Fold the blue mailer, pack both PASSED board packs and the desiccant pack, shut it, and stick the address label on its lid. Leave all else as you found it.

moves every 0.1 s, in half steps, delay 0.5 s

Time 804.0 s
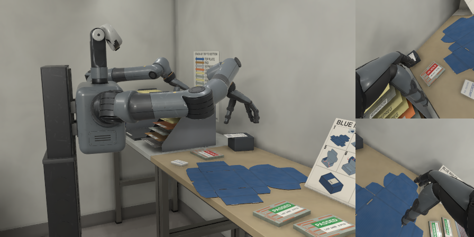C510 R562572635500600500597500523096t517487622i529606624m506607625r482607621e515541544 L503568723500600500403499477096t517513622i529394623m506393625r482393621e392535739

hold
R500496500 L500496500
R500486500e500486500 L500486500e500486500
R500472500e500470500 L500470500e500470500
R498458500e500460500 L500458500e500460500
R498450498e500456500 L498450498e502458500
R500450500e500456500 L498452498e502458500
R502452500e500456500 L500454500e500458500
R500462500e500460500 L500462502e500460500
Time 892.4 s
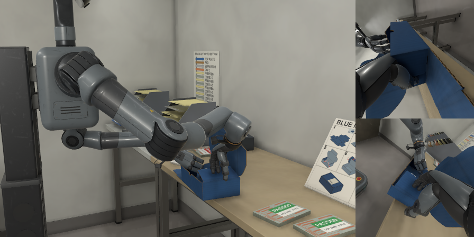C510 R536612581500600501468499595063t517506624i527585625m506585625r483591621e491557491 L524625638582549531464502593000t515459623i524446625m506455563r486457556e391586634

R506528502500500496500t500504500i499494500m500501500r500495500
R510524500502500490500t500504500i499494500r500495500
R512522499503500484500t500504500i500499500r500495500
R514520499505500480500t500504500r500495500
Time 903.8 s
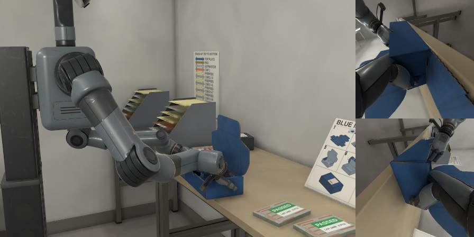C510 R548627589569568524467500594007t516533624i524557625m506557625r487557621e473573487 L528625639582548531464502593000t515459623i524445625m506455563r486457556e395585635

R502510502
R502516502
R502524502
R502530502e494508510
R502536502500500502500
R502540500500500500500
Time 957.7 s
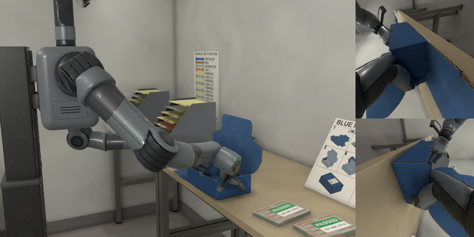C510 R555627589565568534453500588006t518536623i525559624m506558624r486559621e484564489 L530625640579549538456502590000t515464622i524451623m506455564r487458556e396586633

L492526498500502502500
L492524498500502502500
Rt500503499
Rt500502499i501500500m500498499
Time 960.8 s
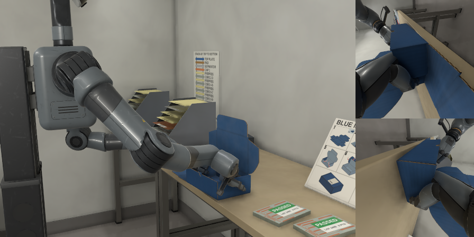C510 R556629590569564534452506587005t517536623i525558624m506558625r486558621e484565491 L528626639576553537455502589000t515464622i524451623m506455564r487458556e397586631

R502498504t500498500
Rm500502500
Rt500499500i500502500m500503499r500502500
Rt500498500r500502500
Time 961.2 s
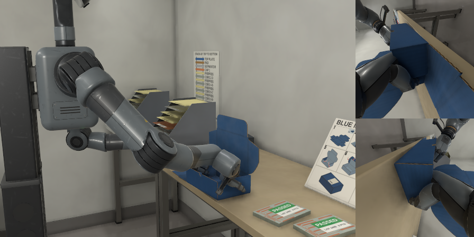C510 R555629590565568534454500589009t517534623i525560624m506560625r486560621e484565490 L528626639576553537455502589000t515464622i524451623m506455564r487458556e396587631

hold
Rt499498500
Ri500501500
hold
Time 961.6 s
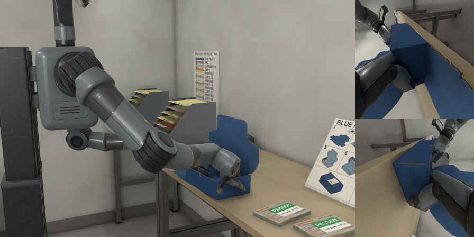C510 R555628589566567535453500588015t517531623i525562624m506563625r486563621e484564489 L529626639576553537455502590000t515464622i524451623m506455564r487458556e396586632

R504502502
R504504502t500504500i500497500m500496500r500494500 L502520504500502502500t504480493i499518491r500499500
R504506504 L502518504495502512500t504482493i499517491e512500499
R504510504m500496500r501494500 L504516504491502518500t504483494i499516492
R504510502t500503500i500497500m500496500r501494500 L506512502487502523500t504484494i499515492
R502510500t500503500i500497500m500496500r501494500 L506510504487502525500t504484495
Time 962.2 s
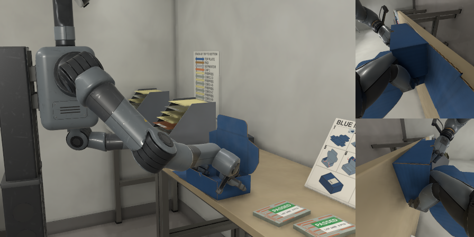C510 R555628589566567535453500588019t517529623i525565624m506565624r486565621e484564489 L529626639576553537455502590000t515464622i524451623m506455564r487458556e396586632

Rt500503500i500497500m500496500r501494500 L506510504489500523500t504485495i499514493
R500508500500498500500t500498500i500497500m500496500r500500499 L502510500491500520500
R500506496i500497500m500495500 L498510496491498518500
R498506492500496500500i500497500m500498500 L492510494493496514500
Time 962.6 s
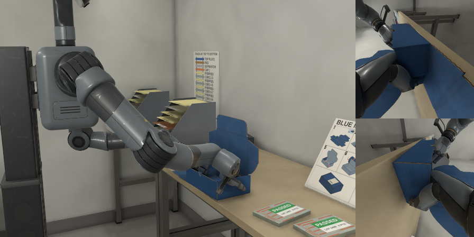C510 R555628590566567535453500588013t517532623i525562624m506561624r486560621e484564489 L528627639572560535455502590000t515464622i524451623m506455564r486457556e399586631

R495506490500496500500i500496500m500501500 L487510487
R493504490500496500500i500496500 L483510485498496504500
R493504490500494500500i500498500 L481510485500494502500
R495504490t501508498i500498499m500497499 L485510485
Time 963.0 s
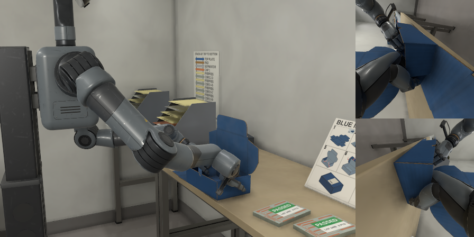C510 R555629590566567535453500588009t516533624i525559624m506557624r487556622e484564489 L529627640563572530455502589000t515464622i524451623m506455564r486457556e404585634

R496504492500496500500t502515496i500495497m500495498r500499500 L487510487500496502500
R498504496t502520494i499492496m500493497r500498499 L490510492e488502499
Rm500495498 L494510496t505485495
Ri499492497
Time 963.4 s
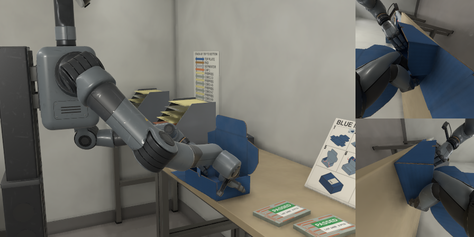C510 R554629589564567537450500587009t516530624i524555625m506557625r487557621e484563488 L527627638557577528453503588000t514464622i524451623m506455564r486457556e403586632

Rm500495498
hold
Rt501509498i500496499m500497499 Lt503493498i500507497
Rt500499500i500500499m500499500r500499500 Lt500499500i500501500
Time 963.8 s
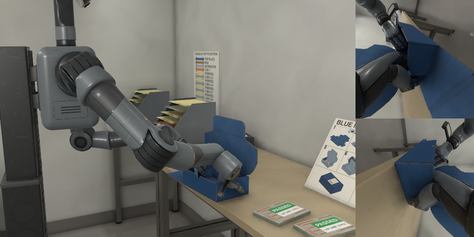C510 R553629587563567539448500585005t516533623i524555624m506555624r487556621e484563486 L524627635557577530450502587000t514464622i524451623m506455564r486457556e400587630

Ri500501500m500501500r500501500 Lt500501500i500499500
Rt500499500i500502500m500502500r500502500 Lt500501500i500498500
Rt500499499i500502500m500503499r500503500 Lt501502500i500498500
Rt500498500i500503500m500503500r500504500 L500504500t501502500i500497500
Rt501491500i501510500m500511500r499509500 Lt502509500i501488501m500500502r500501504
R500502500t501489500i501512501m500512501r499512501 Lt502509501i501487501m500501509r500501505
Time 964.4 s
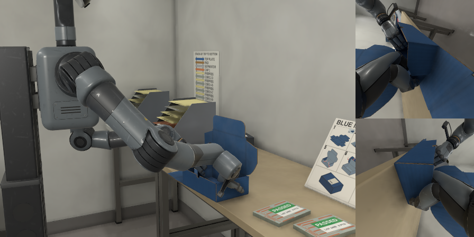C510 R553629587563567539448500585006t516533623i524555624m506555625r487556620e484563486 L524627635557577530450502587000t514465622i524450623m506455564r486457556e400587630

Rt501493500i501511501m500510500 Lt502507501i501489501m500501508r500501505
Rt500499500m500505500 Lt501501501m500500507r500501505
Rr500502500 Lm500500505r500501505
Li500499500r500501504
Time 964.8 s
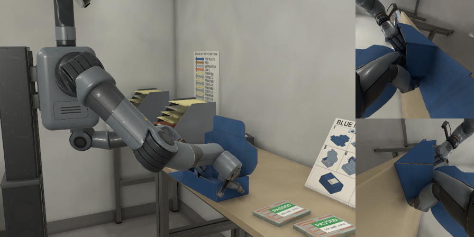C510 R553629587563567539448500585012t516530623i525558624m506558624r486559620e484563486 L524628635556577530450502587000t514468623i524447624m506455563r486457556e400587630

hold
L500498500
R500498500 L500496500r500500501
R500496500 L500494500
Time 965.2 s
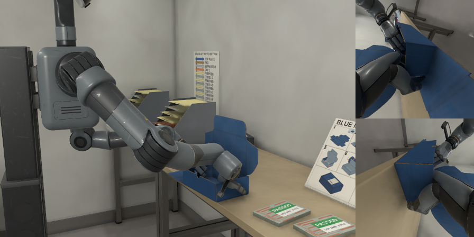C510 R553629587563567539448500585031t517522623i526570625m506570624r485570621e484563486 L524628635556577530450502587013t516475624i525435625m506456572r487459563e400587630

R498484496498500502500 L500486500
R495464488493502512500 L500476500
R491444486487502519500 L496462498
R485430485485500523500 L492448496
R480436499489506529500 L474442497498496502500
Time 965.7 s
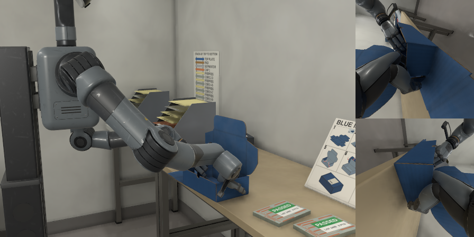C510 R553629587563567539448500585031t517523623i526570625m506570624r485571621e484563486 L524628635556577530450502587012t516474624i525434625m506456575r487460566e400587630

R473454521494520536500 L446444501494490504500e457502484
R470468539496530538500 L424460502488480505500e437502469
R472480543496534538500 L414492502483468511500e425498472
R478494543494534538500 L414514500479460515500e426494466
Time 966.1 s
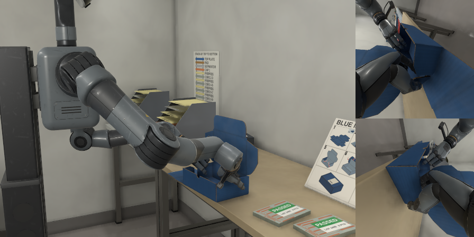C510 R552622585558574535448500586031t517523623i526570625m506570624r485571621e486559483 L523622635556577530450502587012t516474624i525434625m506456575r487459567e399587631

R482512543492534538500 L416522498477458515500e426490466
R486530543490534536500 L420524498477458515500e427484472
R486548545488534535500 L418524498477458515500e429480472
R486558539491526526500 L418524498477458515500e431476475
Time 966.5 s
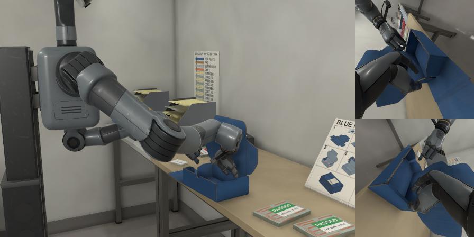C510 R546612588541588524461494592031t517523623i526570625m506570624r485571621e489555483 L513611634551580531443505582012t517474624i525434625m506456575r487459567e390587628

R489562525495514512500 L416526500477458515500e436474465
R493546512 L418524500477458515500e440472467
R498522504502500500500 L418524498477458515500e442468463
L418526498477458515500e443464469
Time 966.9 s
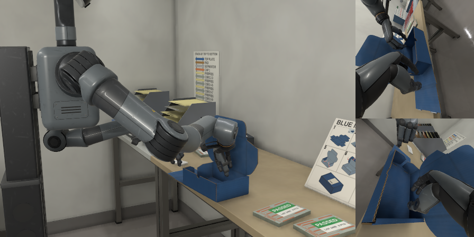C510 R541613596522597512484491598031t517523623i526570625m506570624r485571621e491558494 L496615634535589530423509563012t517474624i525434625m506456575r487459567e374585621

R500500500 L418530502477458515500e447462479
L432546507479462513500e461472486
L459572512485472511500
L485586513490482507500
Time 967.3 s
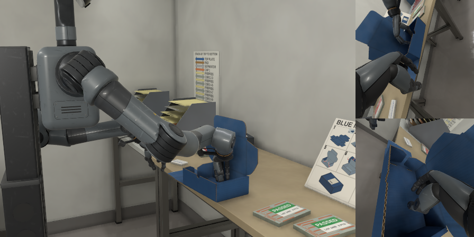C510 R538627603507600504501496600031t517523623i526570625m506570624r485571621e490562503 L474621634514597520405507530012t517474624i525434625m506456575r487459567e360579614

L509580512e523518515
L515556511e521516523
L508526506e511508511
Le502502500
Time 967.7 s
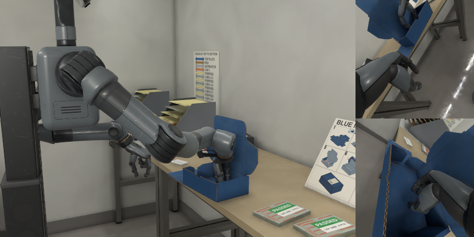C510 R538627603507600505501495600031t517523623i526570625m506570624r485571621e490562504 L457628634500600505400500499012t517474624i525434625m506456575r487459567e349571609

hold
hold
hold
R500500500
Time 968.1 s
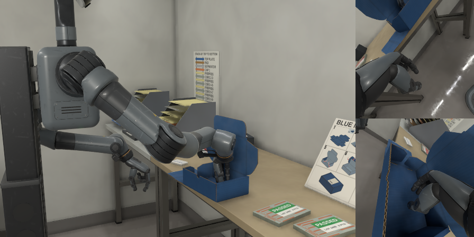C510 R538627603507600505501495600031t517523623i526570625m506570624r485571621e490562504 L457645637496600500400496491012t517474624i525434625m506456575r487459567e352574611

hold
R498498498
hold
R500500498
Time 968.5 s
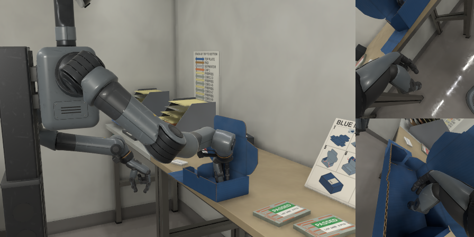C510 R538627603508600505501495600031t517523623i526570625m506570624r485571621e490562504 L457645637496600501400496491012t517474624i525434625m506456575r487459567e353575611

hold
Lt501500500i500499500
Lt515494500i501489501m500500506r500501501
Lt539477492i504462497m500489531r500499518
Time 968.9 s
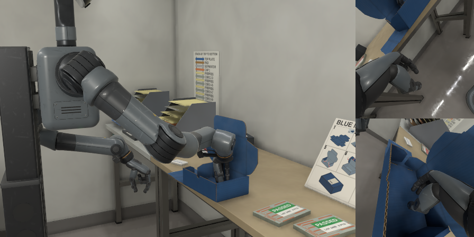C510 R538627603508600505501495600031t517523623i526570625m506570624r485571621e490562503 L457645637496600501400496491012t517474624i525434625m506456575r487459567e353575611

Lt550458478i506438484m500446549r499477545
Lt537444462i506442476m500403528r494426546
Lt504442457i504463477m500403495r491400513
Lt490461471i502483484m500440476r492420486
Lt487482487i501493493
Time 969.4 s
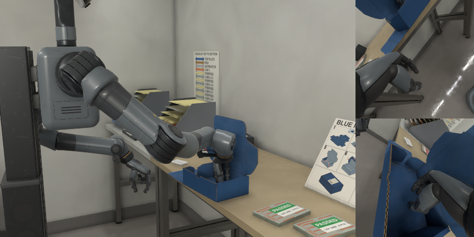C510 R538627602507600505501495600031t517523623i526570625m506570624r485571621e490562503 L457645637496600501400496491013t520473624i525431625m506457576r487460567e353575611

Lt494495497i501496496m500494494r499489489
R500502500 L500494502500500502500t496497498i500498498
R500508500 L496470504500506506500
R498514500 L494442510500514510500m500499498
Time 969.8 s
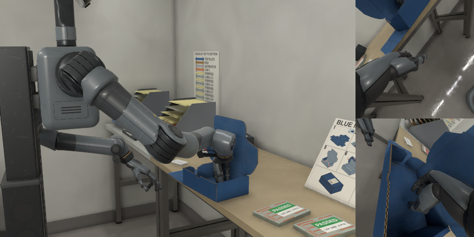C510 R538627602507600505501495600031t517523623i526570625m506570624r485571621e490562503 L457645637496600501400496491033t573417588i532366605m506369619r482395620e353575611

R498520500 L499424518499524514500
R498522500498500500500 L513420527499532518500
R500522500 L534436538501540520500m500498498
R502520500 L554454547503546518500m500499498
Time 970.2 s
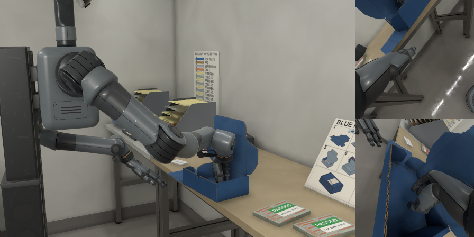C510 R538627602508600505501495600031t517523623i526570625m506570624r485571621e490562503 L457645637496600501400496491029t560398575i533358597m506347601r478357597e353575611

R500524498 L566464549505548518500m500498498
R500528498 L570472550505548518500
R502530498 L578474546505548516500m500500499e612496578
Rt501501501 L580478540505548514500
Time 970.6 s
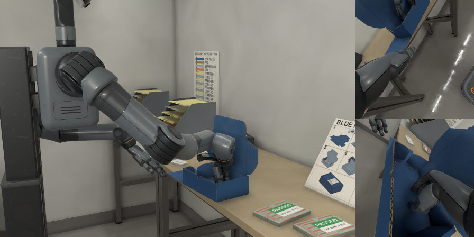C510 R538631602507600504501496600031t517523623i526570625m506570624r485571621e489563504 L457630640486599502401486508027t558397574i533357597m506348603r478356597e353574626

L589486528507548514500m500501500
Rt500502501 L597492521509546512500
L593496513510542508500
Rt500503500 L584498504508536506500
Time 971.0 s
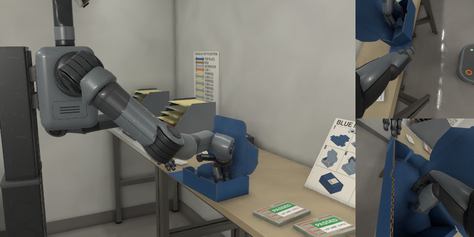C510 R538631603508600504501496600032t516522623i526570625m506570624r485571621e489563505 L467622649476596512411473537028t558397574i533357597m506347601r478356597e373575650

L563502481504520504500
Rt500503500 L546504462
L536504454
Rt500503500 L532502454m500499500
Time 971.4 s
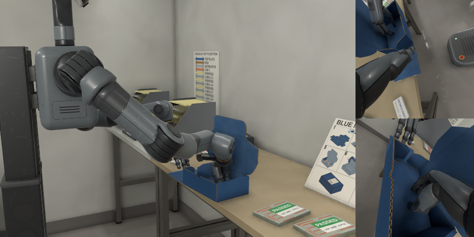C510 R538631603508600503502497600032t517521624i526570625m506570624r485571621e489563506 L486617658473592529437460567028t558397574i533357597m506348601r478356597e399572661

L530504459500500500500
R500530496t500504500 L528504465r500501501
L523504475
L511502489498500500500r500501501
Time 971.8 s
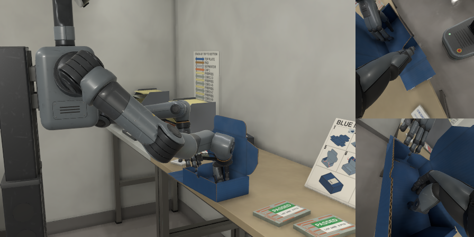C510 R538631603508600502502497600032t517522624i526570625m506570624r485571621e489563506 L500617654475589537451455575027t558397574i533357597m506348602r478356597e415569661

L479502525496494498500r500500501
L447502559494484496500i500499499r500498499
Rt500503501 L423506568490476494500e399512517
L411510556490468492500e384516504
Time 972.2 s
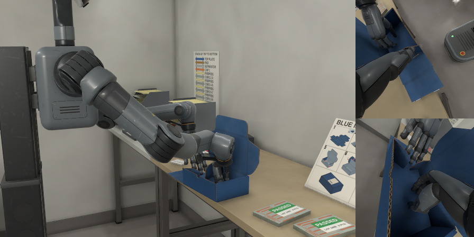C510 R538631603508600503502497600032t517522623i526570625m506570624r485571621e489563506 L505617645475590537450455574028t558397574i533358597m506347601r478357597e421570657

L407516519493458488500r500499499e369518483
Rt500504500 L405520483493452486500r500499498e360520457
L404522463491448486500
L406524457491446486500
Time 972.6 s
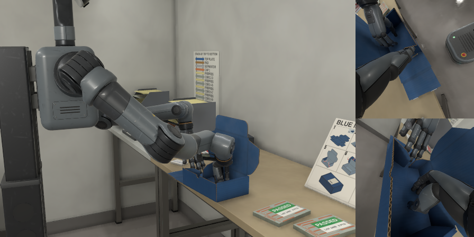C510 R538631602508600503502497600031t517523623i526570625m506570624r485571621e489563506 L500617649475591534445458573028t558397574i533357597m506347602r478356598e414571659

Rt500504500 L408530453493444486500r500499498
L416538454493446486500i500501501r500499498
Rt500504499 L442560459495450484500r500498497
L470584466497454486500e452494375
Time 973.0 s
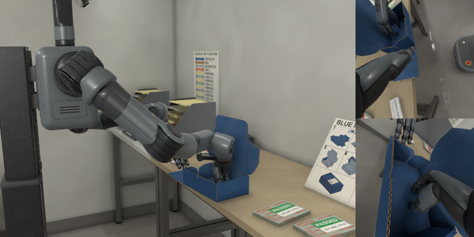C510 R538631603508600502501497600032t517522624i526570625m506570624r485571621e489563506 L479620653477595520422470555028t558397574i533357596m506347602r478355596e386575655

L493588476499464488500r500497497e489506397
L509578482500476490500e508510426
Rt501504500 L510546493500488496500r500497497
L506518500r500498497
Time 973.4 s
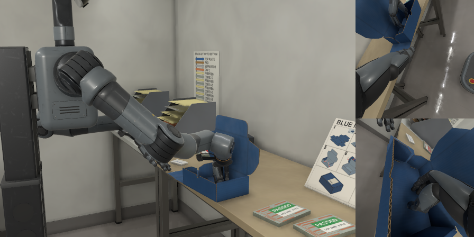C510 R538631603508600503502497600031t516523624i526570625m506570624r485571621e489563506 L459625643484599505403484520028t558397574i533357596m506347602r478358600e357574635

L504506502
Rt500503500
Lr500499498
Lr500499498
